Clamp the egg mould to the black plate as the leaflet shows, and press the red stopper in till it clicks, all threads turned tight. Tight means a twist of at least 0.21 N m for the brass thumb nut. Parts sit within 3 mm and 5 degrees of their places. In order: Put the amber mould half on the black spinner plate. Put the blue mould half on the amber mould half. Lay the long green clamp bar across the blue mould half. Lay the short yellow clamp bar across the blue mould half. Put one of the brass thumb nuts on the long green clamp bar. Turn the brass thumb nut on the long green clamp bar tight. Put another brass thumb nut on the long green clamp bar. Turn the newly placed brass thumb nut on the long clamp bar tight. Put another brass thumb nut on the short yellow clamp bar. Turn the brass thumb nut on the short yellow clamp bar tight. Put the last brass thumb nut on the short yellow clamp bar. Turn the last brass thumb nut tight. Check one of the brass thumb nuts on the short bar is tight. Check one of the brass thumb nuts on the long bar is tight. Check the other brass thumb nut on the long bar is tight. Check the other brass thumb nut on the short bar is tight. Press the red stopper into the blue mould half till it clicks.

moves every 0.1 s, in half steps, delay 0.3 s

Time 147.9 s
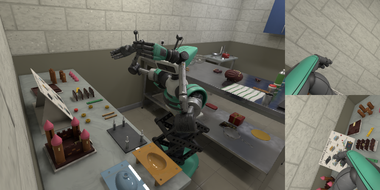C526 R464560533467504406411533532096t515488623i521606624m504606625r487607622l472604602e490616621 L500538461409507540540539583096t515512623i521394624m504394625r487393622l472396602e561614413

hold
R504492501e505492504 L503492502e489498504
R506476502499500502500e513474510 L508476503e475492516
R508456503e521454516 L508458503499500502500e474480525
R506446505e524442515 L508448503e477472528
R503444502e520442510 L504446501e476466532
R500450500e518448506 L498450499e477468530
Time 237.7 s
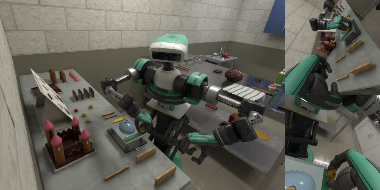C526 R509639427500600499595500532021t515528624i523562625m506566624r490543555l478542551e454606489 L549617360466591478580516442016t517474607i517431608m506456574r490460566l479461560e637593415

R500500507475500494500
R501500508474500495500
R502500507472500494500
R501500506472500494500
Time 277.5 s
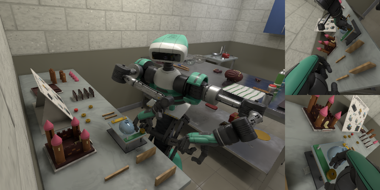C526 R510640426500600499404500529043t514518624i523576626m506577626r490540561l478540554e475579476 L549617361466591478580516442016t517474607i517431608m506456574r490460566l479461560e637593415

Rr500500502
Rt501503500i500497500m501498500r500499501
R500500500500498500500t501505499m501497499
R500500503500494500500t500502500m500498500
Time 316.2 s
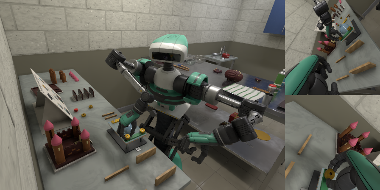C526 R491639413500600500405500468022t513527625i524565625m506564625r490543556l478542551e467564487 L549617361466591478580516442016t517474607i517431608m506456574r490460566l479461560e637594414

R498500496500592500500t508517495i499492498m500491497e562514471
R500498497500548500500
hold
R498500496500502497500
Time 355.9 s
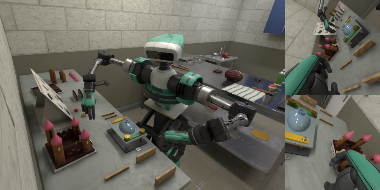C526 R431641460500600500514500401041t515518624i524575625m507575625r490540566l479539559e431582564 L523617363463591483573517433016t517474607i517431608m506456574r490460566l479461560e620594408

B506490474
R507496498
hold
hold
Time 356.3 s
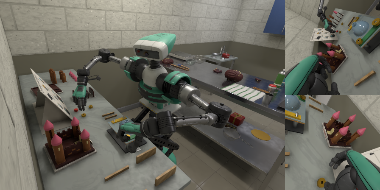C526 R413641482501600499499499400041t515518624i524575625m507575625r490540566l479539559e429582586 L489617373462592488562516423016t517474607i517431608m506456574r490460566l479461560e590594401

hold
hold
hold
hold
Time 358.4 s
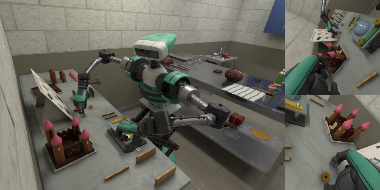C526 R412651483500600500498500400049t514515624i524579625m507579625r490540566l479539559e428584587 L489617373461591488562516423016t517474607i517431608m506456574r490460566l479461560e588594401

R502506501
hold
hold
Rt501503500i500497500m500497500
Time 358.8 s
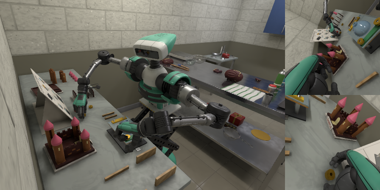C526 R411658483500600500498500400049t514515624i524579625m507579625r490540566l479539559e427586586 L489617373461591488562516423016t517474607i517431608m506456574r490460566l479461560e588594401

Rt501509500i500492500m500491500
Rt500512500i500488500m500488500
Rt500511500i500488500m500488500
Rt500510500i500489500m500489500
Rt500505501i500495500m500499500
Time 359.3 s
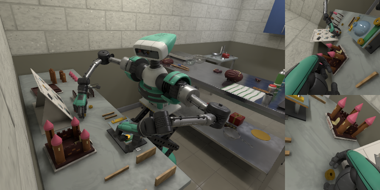C526 R411658483500600499498499400043t515518624i524576625m507575625r490540566l479539559e427586586 L489617373461591488562516423016t517474607i517431608m506456574r490460566l479461560e588594401

Rt500500499i500499500m500498499
Rt501507498i499498499m499496498r500500499l500500499
Rt501513496i499495498m499492497r500500497l500500498
Rt501516496i499493498m499491497l501500497
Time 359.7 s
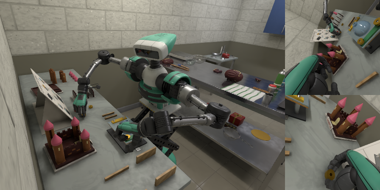C526 R411657483500600499498499400024t515526625i524564626m507566626r490540566l479539559e427586586 L489617373461591488562516423016t517474607i517431608m506456574r490460566l479461560e588594401

Ri499493498r500500497
Rt501516496i499492498m500491497r500500497l501501497
hold
Rr500500497l500500498
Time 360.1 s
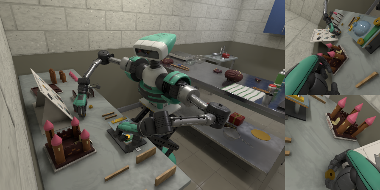C526 R411658483500600500498500400023t515527624i524564625m506565626r490540563l479539558e427586586 L489617373461591488562516423016t517474607i517431608m506456574r490460566l479461560e588594401

Ri499493498r500500497l500500498
R500496500
R500482500
R503462500500498503500r500501498l500501498
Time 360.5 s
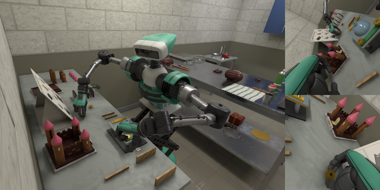C526 R411658483500600499498499400022t515527624i524563625m506564626r490540560l479540555e427586586 L489617373461591488562516423016t517474607i517431608m506456574r490460566l479461560e588594401

R512448494501486508500
R524442488504472515500
R533448482503460520500r499502499l500501499
R541458478500452520500
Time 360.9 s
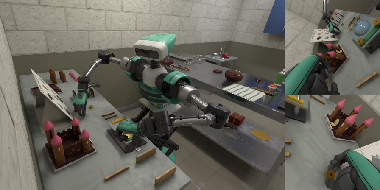C526 R411654483499600500499500400022t515527624i524563625m506564626r490540558l479540553e428585586 L489617373461591488562516423016t517474607i517431608m506456574r490460566l479461560e588594401

R546466479498448519500e497484478
R547470478497446518500
R545474476496444515500
R547476478496444512500
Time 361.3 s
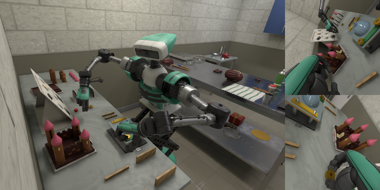C526 R418643479486599499526503404022t515527624i524563625m506564626r490542556l478541551e427582584 L489617372461591488562516423016t517474607i517431608m506456574r490460566l479461560e588594401

R547478478496446509500
R547478478495444506500e489496464
R545478476496444505500e492494457
R546480475498444503500e492498451
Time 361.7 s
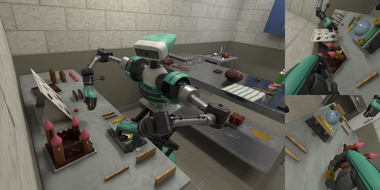C526 R427637474476596489562506422022t515527624i524563625m506564626r490542556l478541551e426581579 L489617373461591488562516423016t517474607i517431608m506456574r490460566l479461560e587594401

R546482475500444500500e491502441
R545482474501444498500e493504440
R545482474501444498500e497498430
R545484474506444499500e501498426
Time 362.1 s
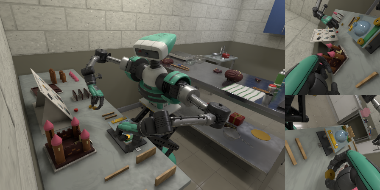C526 R437632468479595476589508454022t515527624i524563625m506564626r490542556l478541551e424580570 L489617373461591488562516423016t517474607i517431608m506456574r490460566l479461560e588594401

R543482472507444500500e506498415
R543486472510444500500e513498410
R543486472513446500500e522492404
R545490474514446501500e530490403
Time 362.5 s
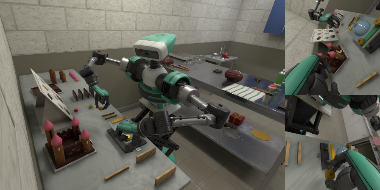C526 R448628462491596472600508495022t515527624i524563625m506564626r490542556l478541551e423580555 L489617373461591488562516423016t517474607i517431608m506456574r490460566l479461560e587594401

R543492472516446505500
R540496473518448509500
R538502476518452509500
R536506479517458510500
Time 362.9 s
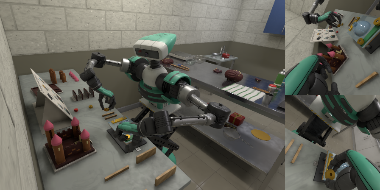C526 R458626456502598479593506537022t515527624i524563625m506564626r490542556l478541551e427579535 L489617373461591488562516423016t517474607i517431608m506456574r490460566l479461560e588593401

R526518485514468511500e546498442
R517526490510478507500
R508518496504490505500
hold
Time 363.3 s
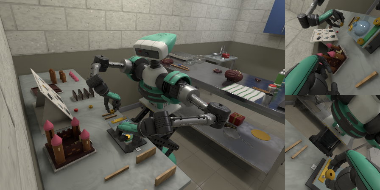C526 R466626451501600493573504568022t515527624i524563625m506564626r490542556l478541551e438579515 L489617372461591488562516423016t517474607i517431608m506456574r490460566l479461560e588593401

hold
R500498500500500500500
hold
hold
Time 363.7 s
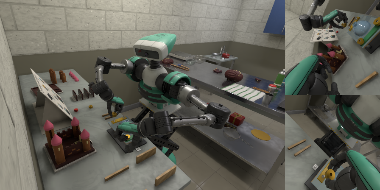C526 R468630450498600498565503576022t515527624i524563625m506564626r490542556l478541551e442579510 L489617372461591488562516423016t517474607i517431608m506456574r490460566l479461560e588594401

R500512503501500498500
R499524504
R500526503500500497500
R500522500500500497500
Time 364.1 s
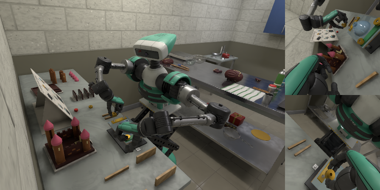C526 R468630449498600498565503576022t515527624i524563625m506564626r490542556l478541551e442579509 L489617372461591488562516423016t517474607i517431608m506456574r490460566l479461560e588594401

R500518500
R500516500
R500514500
R502512501
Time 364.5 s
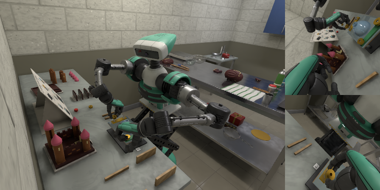C526 R468635450500600498565502576022t515527624i524563625m506564626r490542556l478541551e441582510 L489617373461591488562516423016t517474607i517431608m506456574r490460566l479461560e588594401

hold
R500502500
hold
hold
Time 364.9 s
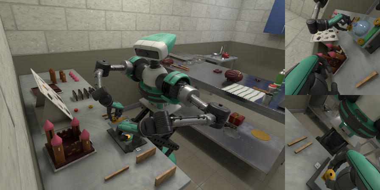C526 R468639450500600498565502576022t515527624i524563625m506564626r490542556l478541551e441584509 L489617373461591488562516423016t517474607i517431608m506456574r490460566l479461560e588594401

R500500500500544500500t501517495i498492497m500492497r500501500e480494523
R497500500500588500500
R497500500500604497500
R497502500500604497500
R497500500500606500500
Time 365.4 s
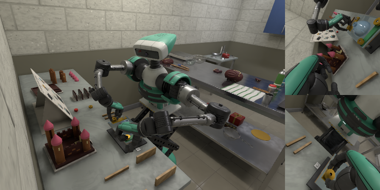C526 R468639450499600499574502567022t515527624i524563625m506564626r490543556l478541551e439584511 L489617372461591488562516423016t517474607i517431608m506456574r490460566l479461560e588594401

R494500501500606500500
R494502501500606500500e474464588
R493500502500606500500
R493502502499600502500e505428561
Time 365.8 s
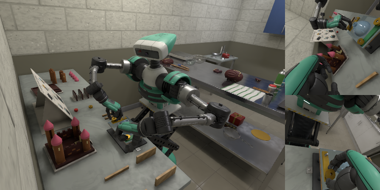C526 R468639450499600500600501496022t514528624i524564625m506565626r490543556l478541551e429584528 L489617373461591488562516423016t517474607i517431608m506456574r490460566l479461560e588593401

R493502502499596502500t503515496i498489497m500489496
R493502502499586502500e547386518
R493502502499574502500
R493500502500568503500e606366475
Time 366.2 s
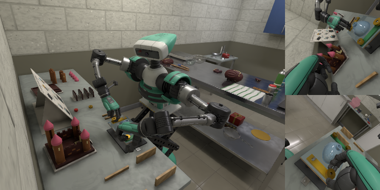C526 R468639450500600501569501428022t514529624i524565625m506566626r490543556l478541551e426573543 L489617372461591488562517423016t517474607i517431608m506456574r490460566l479461560e588593401

R492500504500562503500
R491500506500552503500
R491498506500546503500
R489500504500544503500t499515496e652446457
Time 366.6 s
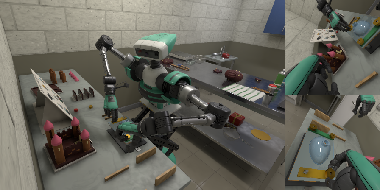C526 R468639450501600500519500402022t516528624i524565625m507565626r490543556l478541551e441548543 L489617372461591488562516423016t517474607i517431608m506456574r490460566l479461560e588593401

R489500504500544503500e585478476
R491500506500558503500e506500495
R492500504500582503500e467514490
R493500502500600503500e454528471
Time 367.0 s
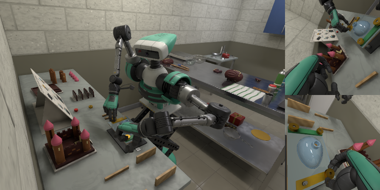C526 R469639450502600500484500401022t517528624i524565626m507565626r490543556l478541551e473530532 L489617372461591488562517423016t517474607i517431608m506456574r490460566l479461560e588594401

R493500502502606504500t497516495m500492497e450544453
R494500501502606504500e448560439
R496500502500606503500e449574432
R496500502500606503500e453586430
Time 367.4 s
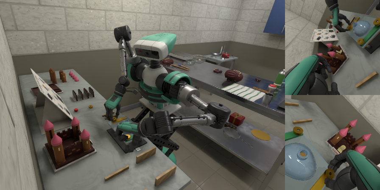C526 R469639450502600499433501425022t517527624i524564626m507564625r490543556l478541551e469533529 L489617373461591488562516423016t517474607i517431608m506456574r490460566l479461560e588593401

R499498502500604503500t501518495i498493498m499494498e457598430
R500498500500604503500e459608437
R500498500502606501500e464618445
R500498500502582501500t504518495m500492497e474596465
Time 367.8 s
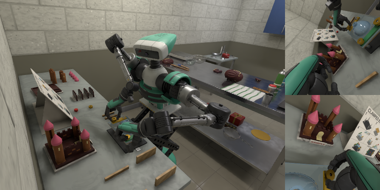C526 R468639449501600499400501495022t513526624i524562625m507564625r490543556l478541551e459548516 L489617372461591488562516423016t517474607i517431608m506456574r490460566l479461560e587594401

R499500502502538501500
hold
hold
R500498500500500500500
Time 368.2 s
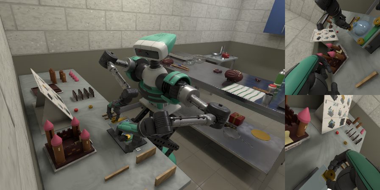C526 R468639449501600500422500562022t512527624i523563625m506565626r490543556l478541551e451570505 L489617372461591488562516423016t517474607i517431608m506456574r490460566l479461560e587594401

Rt505518495i499492497
hold
Rt503509498i499496499m500495498
R501498498500496500500t499500500i499500500m500499500e493508502
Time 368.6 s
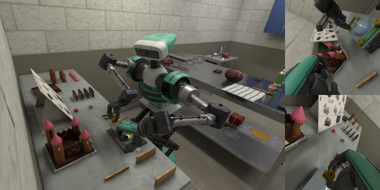C526 R468639449500600501424500566022t513527624i523563625m507565626r490543556l478541551e451571504 L489617373461591488562516423016t517474607i517431608m506456574r490460566l479461560e588593401

R501500498500490500500t499499500i500501500m500501500e489512502
R501500498500486500500t500498500i500501500m500501500e493512502
R504500498500462500500t500498500i500502500m500502500e479518512
R504500498498428499500t500497500i500502500m500502500
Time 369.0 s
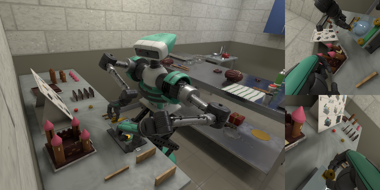C526 R468639449500600501424500565023t513526624i523564626m507566626r490543556l478541551e450572504 L489617373461591488562516423016t517474607i517431608m506456574r490460566l479461560e588593401

R502500501500404497500t501495500i500508500m500506499r500498503l500500502e464482541
R500498503501396498500t502497500m500506498r500497504l500499503e464464555
R502500504500394500500i500505500m500504499r500498507l501498506
R502502504500394500500i500501500m500500499l500499504e445500574
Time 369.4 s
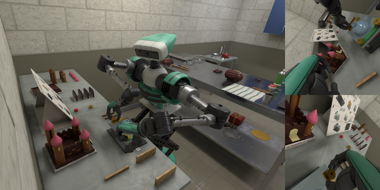C526 R468639449501600500408500539029t513524624i523567626m507569627r490543556l478541551e446575507 L489618372461591488562516423016t517474607i517431608m506456574r490460566l479461560e587594401

R500500503501396498500i500499500m500499500r500500504
R498500503501396498500r500500502l500500502
R498500503500396497500r500500502e452518594
R499500504500396497500r500500502
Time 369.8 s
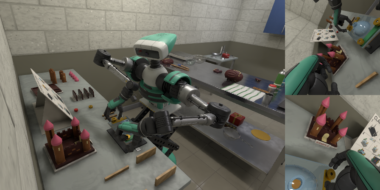C526 R469639449500600500408500461038t514521624i524573626m507574625r490540563l478540556e437570521 L489617373461591488562517423016t517474607i517431608m506456574r490460566l479461560e588593401

R499498502500400497500l501500501
R497500500500406497500l501500501e481524556
R496500499500410497500
R497500498500414497500l500500501
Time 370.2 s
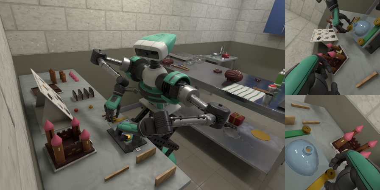C526 R468639450500600500462500407037t515521624i523572626m507573625r490540565l478540558e427574540 L489617373461591488562516423016t517474607i517431608m506456574r490460566l479461560e588594401

R497500498500416497500e490562497
R497498498501410498500e492594477
R498500499501402498500
R498502499501396498500
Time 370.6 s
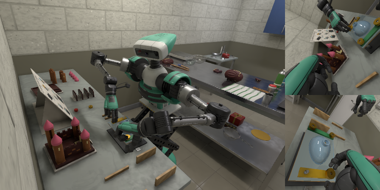C526 R468639450499600500529500404037t515521624i523572626m507573625r490540566l479540559e424581548 L489617373461591488562516423016t517474607i517431608m506456574r490460566l479461560e588594401

R500498497501394498500
R501498498501394498500
R501498498500394500500e540500410
R498500499500394500500e547482410
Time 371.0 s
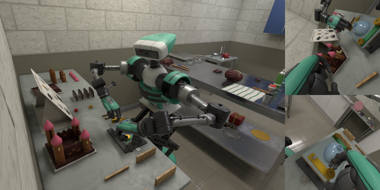C526 R467639450500600500584500446037t515521624i523572626m507573625r490540566l479540559e424597540 L489617373461591488562516423016t517474607i517431608m506456574r490460566l479461560e588593401

R498498499499394502500
R498498499500394503500e557464420
R500500500500394503500e558442429
R498498499500394503500e558444439
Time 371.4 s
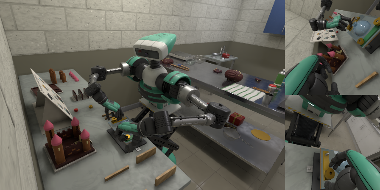C526 R467639450501600500597499522037t515521624i523572626m507573625r490540566l479540559e432598521 L489617372461591488562516423016t517474607i517431608m506456574r490460566l479461560e588593401

R498498499500394503500e556438455
R497500500500422503500e542446471
R496498502502464504500
hold
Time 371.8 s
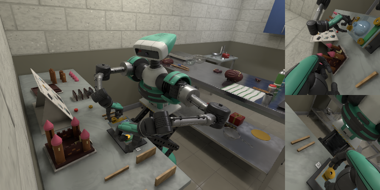C526 R467639449502600500552499585037t515521624i523572626m507573625r490540566l479540559e443589506 L489617372461591488562516423016t517474607i517431608m506456574r490460566l479461560e588594401

R499500502500500500500
R500500500i500498499
R501500498500502500500t500506500i500493499m500494500
R501500498499506502500t500511500i500488500m500489500
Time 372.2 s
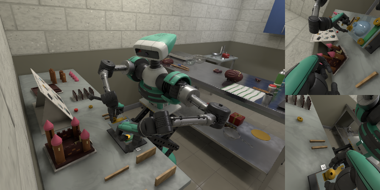C526 R467639449500600501519499598037t515521624i523572626m507573625r490540566l479540559e449582502 L489617373461591488562516423016t517474607i517431608m506456574r490460566l479461560e588594401

R502502501499506502500t500511500i500489500m500488500
R501502498500506500500t500505500i500501500m500499499
R501502496500512500500t501503499i499500499m499498498r500500499
R501504496500520500500t502510496i499497498m499495497r500500497l500500498e492516504
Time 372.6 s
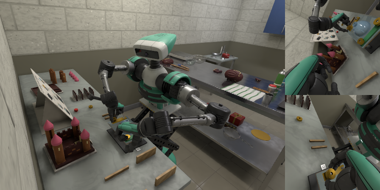C526 R467639449500600500521499598027t515526624i524567625m507569626r490540566l479540559e448583503 L489617372461591488562516423016t517474607i517431608m506456574r490460566l479461560e588594401

R500502500498544499500t502514495i499492497m499491496l501500497
R500502500497576500500t501512496i499491497m500491497r500500497
R500502500499598502500t501513496i498490497m500490497r500500497l501501498
R500500500500604500500i498490498r500500497l501500498
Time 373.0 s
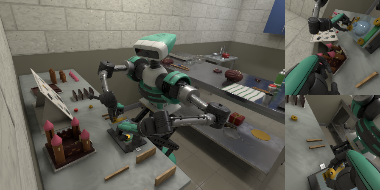C526 R467639449500600501530499595023t515529624i524567625m506569625r490540565l478540559e448584503 L489617373461591488562516423016t517474607i517431608m506456574r490460566l479461560e587594401

R500502500498606499500r500500497l500500498
R500502500497606500500r500500497l500500498
R500502500499606502500e450490587
R501502498498606499500m500492498r500501497l500501498
